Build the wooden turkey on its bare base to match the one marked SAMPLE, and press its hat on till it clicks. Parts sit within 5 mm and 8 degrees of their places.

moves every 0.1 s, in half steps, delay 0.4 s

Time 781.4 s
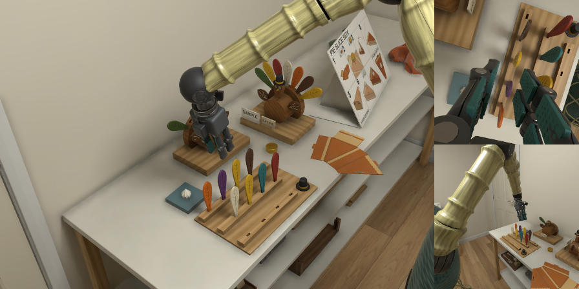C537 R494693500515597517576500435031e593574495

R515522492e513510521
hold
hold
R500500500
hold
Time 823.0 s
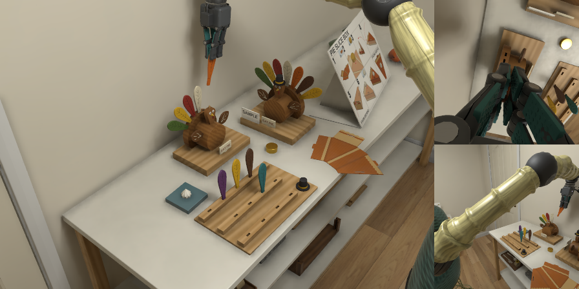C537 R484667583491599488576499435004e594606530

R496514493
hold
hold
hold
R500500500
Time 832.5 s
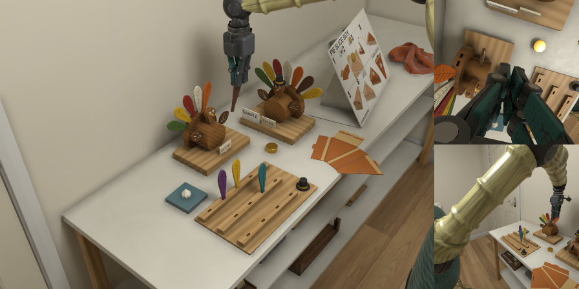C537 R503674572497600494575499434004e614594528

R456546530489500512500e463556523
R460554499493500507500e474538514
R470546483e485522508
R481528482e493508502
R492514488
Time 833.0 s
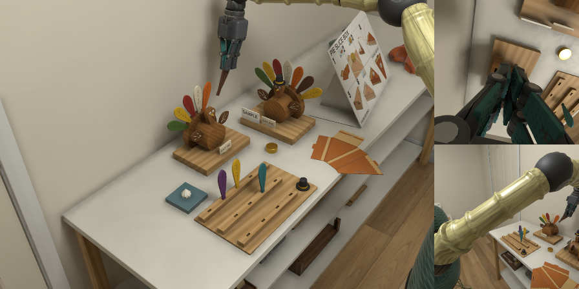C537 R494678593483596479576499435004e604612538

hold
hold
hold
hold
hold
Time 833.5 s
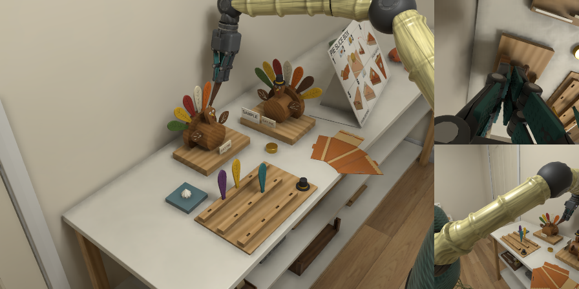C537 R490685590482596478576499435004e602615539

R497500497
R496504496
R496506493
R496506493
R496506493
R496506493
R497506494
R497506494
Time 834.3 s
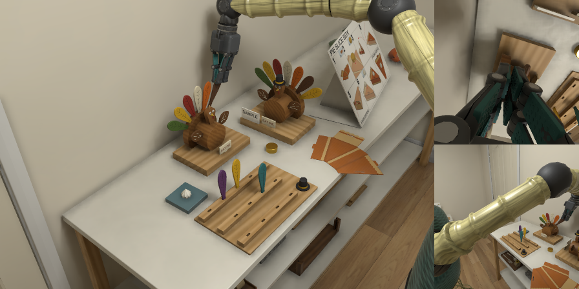C537 R489687589482596478576499435004e601615539

R497508494
R497508494
R497508494
R496508496
R496508496500500500500
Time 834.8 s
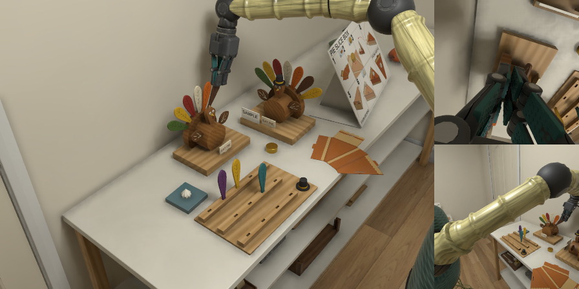C537 R488689588482596478576499435004e601616539

R496508493
R497508494
R497506494
R497506494
hold
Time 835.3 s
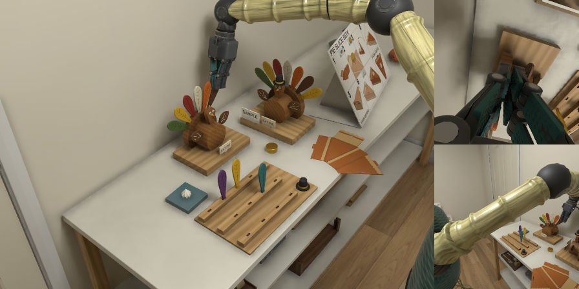C537 R487691587481596478576499435004e600616539

hold
R499498499
hold
hold
hold
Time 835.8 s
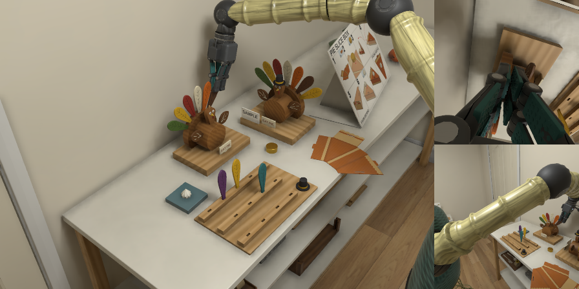C537 R487692586481596478575500434004e600616539

R501500499500500500510
hold
hold
R499498499
hold
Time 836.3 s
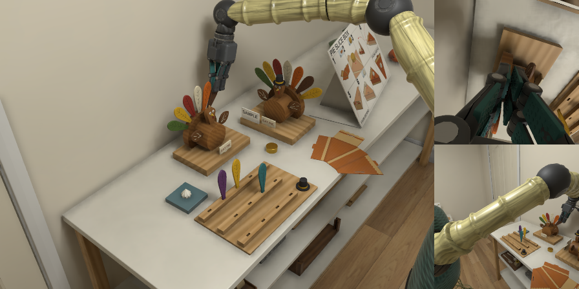C537 R487692586482596478576499435010e600616539

R501488501
R506472505
R510444510
R515422514
R517418505504500498500
R515432490507502496500e514466483
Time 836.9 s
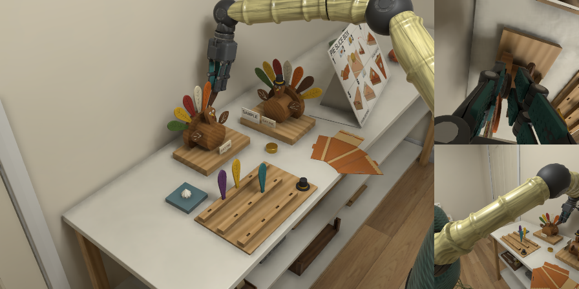C537 R487689587482596478576499435016e600615539

R513452457512500490500e516452474
R512476426518500484500e514434458
R509494402521500481500e508426447
R509508394521500481500e499430442
R505520392521500481500e488436440
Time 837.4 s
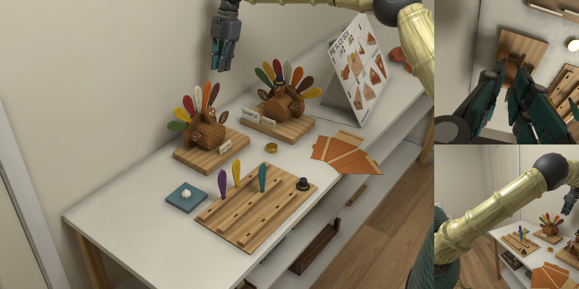C537 R491672585485597483575500434016e604606534

R503526397519500482515e479444437
R503530397519500482500e471448435
R503532397518500481500e464454431
R502534395516500482500e456458427
R502536398518500484500e452464425
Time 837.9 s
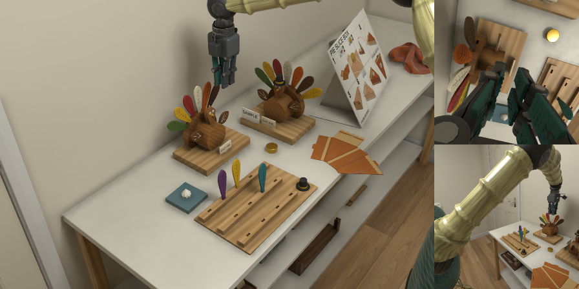C537 R493675558501600502575500434022e603588519

R502536401518500484500e449468423
R504540399518500484500e442476419
R504544399518500484500e438482414
R504544402519500482500e433488413
R504542414518500484500e436496422
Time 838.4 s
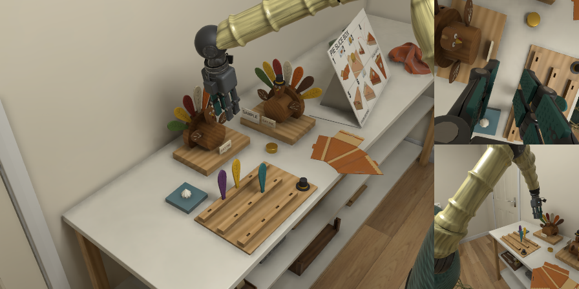C537 R494685531517597519575500434031e592577499

R506544426514500485500
R507536454510500490500
R508528480505500494500
R507516496
hold
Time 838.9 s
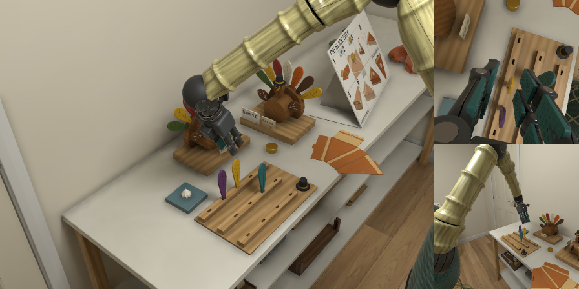C537 R496697506530589535575500434031e575574477

R500500500
hold
hold
R503508503
R506518508
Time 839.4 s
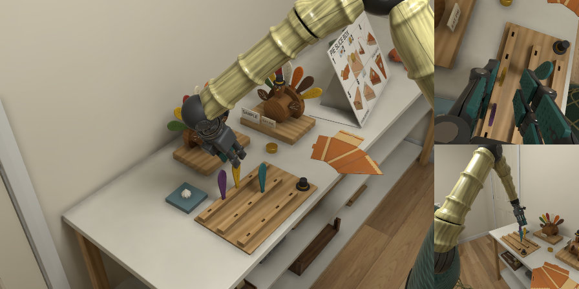C537 R497701504533587537575500434031e572575473

R512532514
R516540518e491514519
R515536516
R509526511500502500500
R504512504
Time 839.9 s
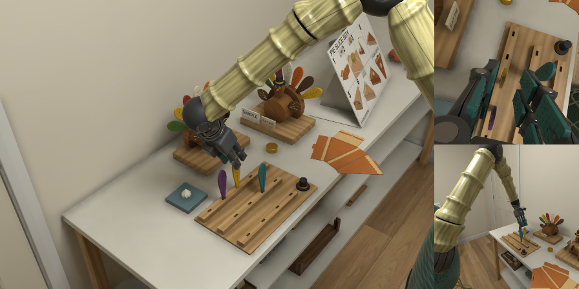C537 R498705506533587537575500434031e571576474

hold
hold
R500500500500500500487
hold
hold
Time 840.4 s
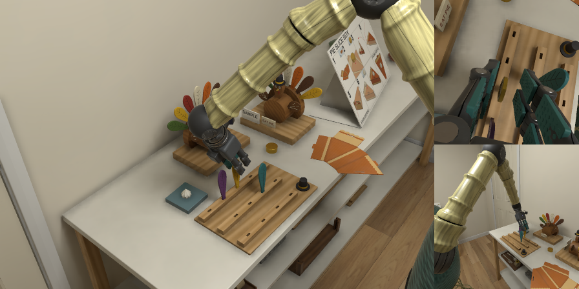C537 R501711508533587536575499433031e569578477

hold
R500500500500500500482
hold
hold
hold
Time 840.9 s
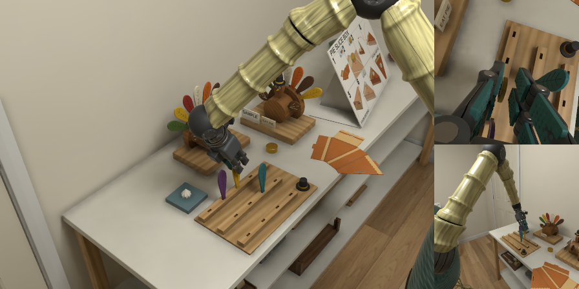C537 R501711508533587536575499433018e569578477

hold
hold
R501482499
R500460500e523484499
R502436504499500501500e538476503
R503424514497500503500e548472510
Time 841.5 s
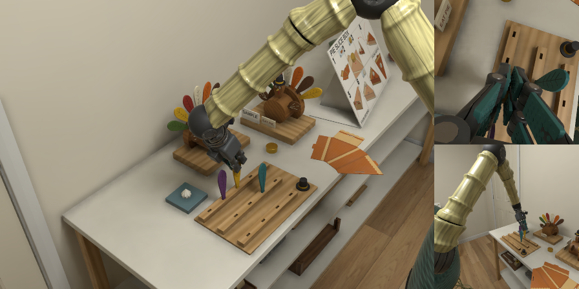C537 R501711508533587536575499433004e569579477

R507422539492500506500e563476532
R514430565488500510500e576484557
R519444586485500513500e580494572
R522454594485500513500e579502579
R522460597485500513500e575512578
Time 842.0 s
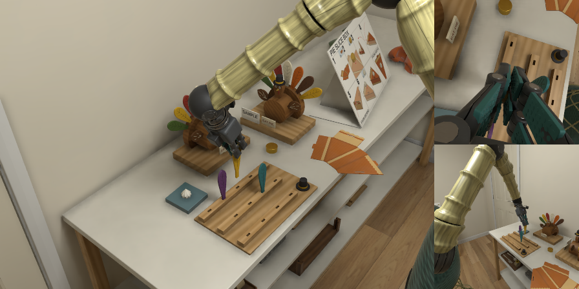C537 R501695512531589534575500434004e580572479

R523466598485500513500e572518575
R523470598485500513500e568524574
R522472600485500513500e563528573
R520474601485500513500e559534572
R519478600485500513500e553540569
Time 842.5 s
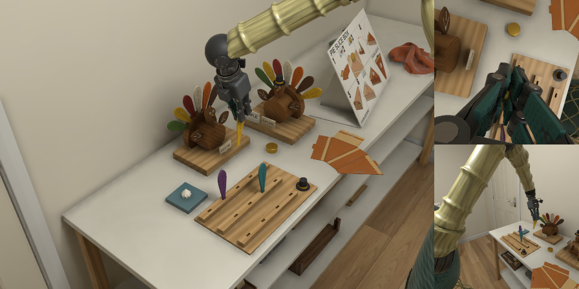C537 R506682537519596520575499434004e601574500

R520482601485500516500e549546565
R518484601485500516500e543550562
R516484603484500515500e535554562
R515488604482500516500e526558560
R514496606482500516500e516566559
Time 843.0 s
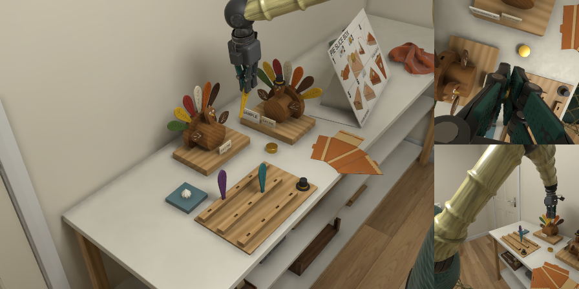C537 R512675564506600505575499434004e616584519

R508500603481500518500
R499510600479500519500
R488522592478500521500
R473538567481500520500
R459552535484500518500
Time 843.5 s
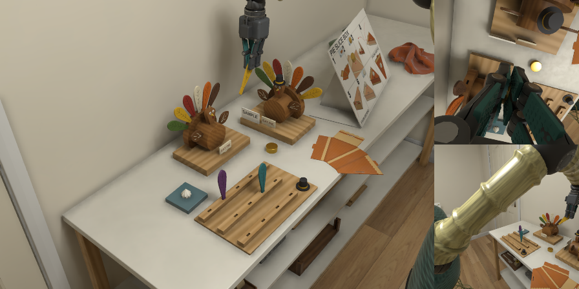C537 R516673593491599488575499434004e622601535

R445562495488500513500e468556522
R435566464490500510500e474540514
R440560453e480520504
R453548454
R466532460500500503500
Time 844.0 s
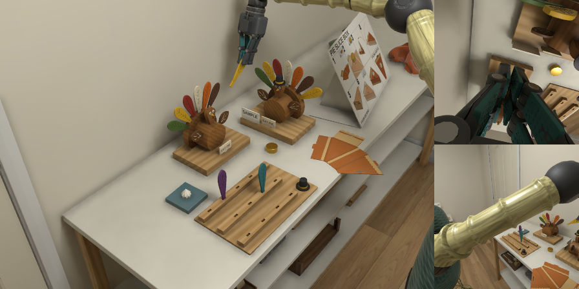C537 R508684608476592471576499435004e613620545

R476518473
R488508486
hold
hold
hold
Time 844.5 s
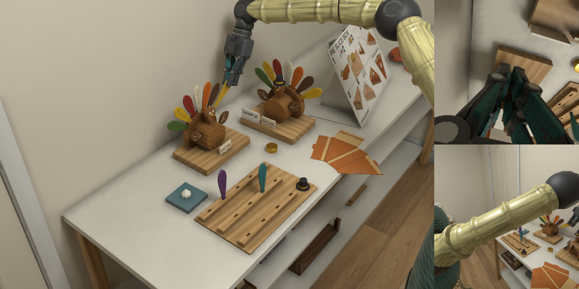C537 R497695598473591469575500434004e609623546

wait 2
R500500497
R497502494
R494504492
R494506492
R494506492
R494504492
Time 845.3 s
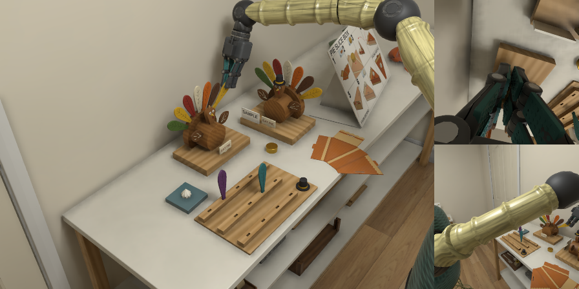C537 R496696597473591469576500434004e608623545

R494504492
R494506492
R493508490
R493508490
R494506492
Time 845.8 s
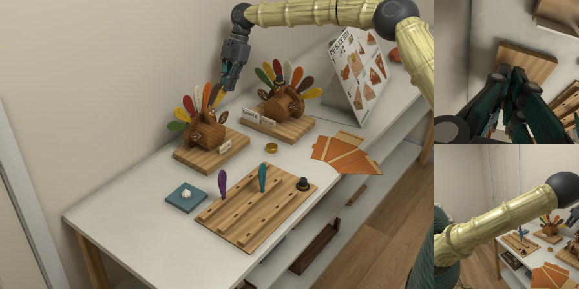C537 R495698595473591469576500434004e608623545

R494506492
R494506492
R494506492
R496504493
hold
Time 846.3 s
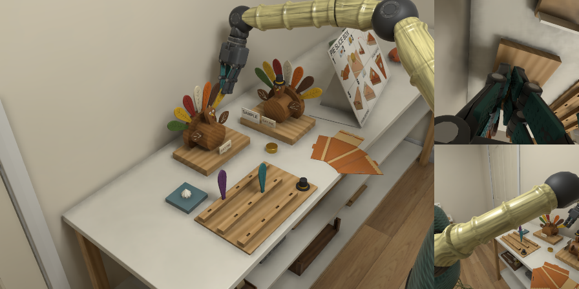C537 R493700593473591469576500434004e607623545

R497500497
hold
hold
R499500499
hold
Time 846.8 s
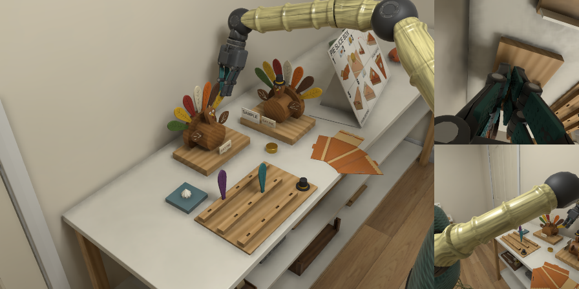C537 R492701592473591469575500434004e606623545

hold
hold
R500498497500500500510
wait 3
R501492501
R504478507
R510456512
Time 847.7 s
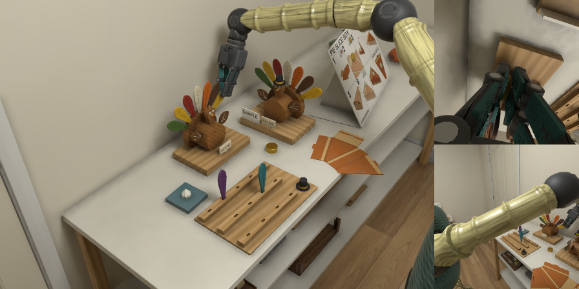C537 R492701592473591468576500435016e606623545

R519432518
R527424517501502499500
R534432504503502497500
R543454477505500494500e548462493
R553478446507498493500
